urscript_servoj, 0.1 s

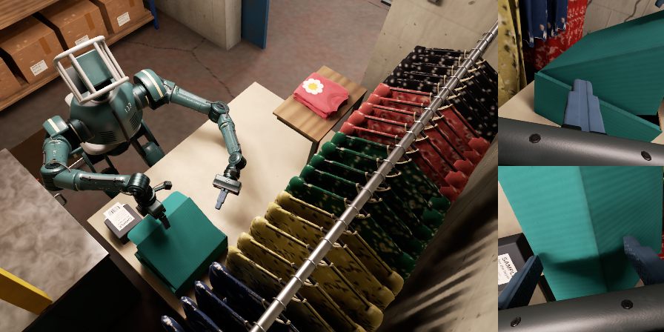R joints 119 19 -108 64 112 -87 -55, 584 -119 254, 17 2 -98, 98 12 17, 96. L joints 68 38 -63 70 132 -40 -64, 658 103 170, 44 -87 -22, -89 -46 1, 0. Torso joints 305. Base. Camera 1206 -268 1501, -39 37 -84, 66 75 3
servoj([2.0785, 0.3242, -1.8827, 1.1106, 1.9606, -1.5240, -0.9608]) # right
rq_move(32) # right
servoj([1.1845, 0.6567, -1.0970, 1.2234, 2.2970, -0.6992, -1.1197]) # left
rq_move(255) # left
set_torso([0.305])
set_base([0.000, 0.000, 0.0000])

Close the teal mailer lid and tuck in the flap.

servoj([2.0861, 0.3083, -1.8791, 1.0980, 1.9660, -1.5445, -0.9583]) # right
servoj([1.2215, 0.5941, -1.1564, 1.1089, 2.2912, -0.6558, -1.1201]) # left
set_base([0.000, 0.000, 0.0001])
